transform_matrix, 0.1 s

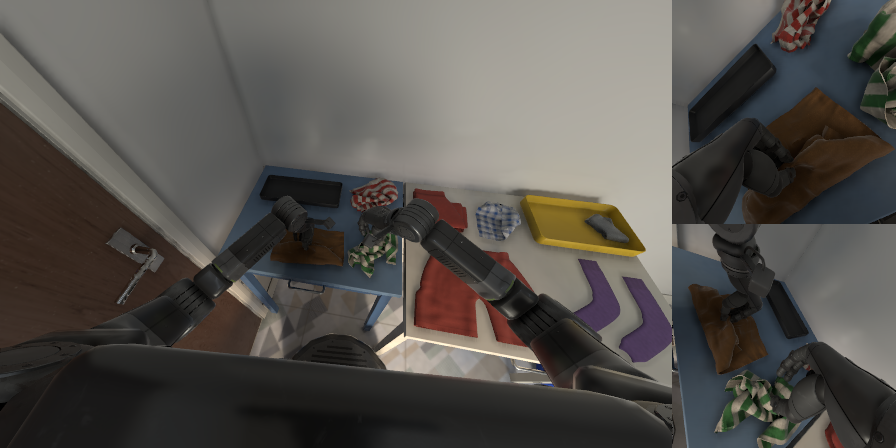R 429 -64 903, 0 0 -100, 82 57 0, 29, tips 15 25 124, 23 69 125, 6 69 125, -10 40 66, -21 39 60. L 441 138 806, -30 3 -95, -95 8 30, 0, tips 15 -31 123, 21 -45 124, 5 -44 124, -12 -58 121, -27 -49 109. Base. Head 5 55. Camera 63 6 1477, 57 5 -82, 9 -100 0
right matrix: -0.572 0.820 0.000 0.429 0.820 0.572 -0.004 -0.064 -0.004 -0.002 -1.000 0.903; gripper: 0.029; thumb: 0.015 0.025 0.124; index: 0.023 0.069 0.125; middle: 0.006 0.069 0.125; ring: -0.010 0.040 0.066; little: -0.021 0.039 0.060
left matrix: -0.087 -0.949 -0.302 0.441 -0.996 0.081 0.032 0.138 -0.005 0.304 -0.953 0.806; gripper: 0.000; thumb: 0.015 -0.031 0.123; index: 0.021 -0.045 0.124; middle: 0.005 -0.044 0.124; ring: -0.012 -0.058 0.121; little: -0.027 -0.049 0.109
base: 0.000 0.000 0.000
head: 0.087 0.958

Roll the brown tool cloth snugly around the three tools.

right matrix: -0.573 0.820 0.000 0.429 0.820 0.573 -0.004 -0.064 -0.004 -0.002 -1.000 0.903; index: 0.023 0.068 0.125; ring: -0.010 0.040 0.065
left matrix: -0.087 -0.922 -0.376 0.447 -0.996 0.078 0.041 0.137 -0.009 0.378 -0.926 0.804; thumb: 0.016 -0.039 0.121; index: 0.021 -0.043 0.123; middle: 0.004 -0.046 0.124; ring: -0.012 -0.059 0.121; little: -0.028 -0.051 0.109
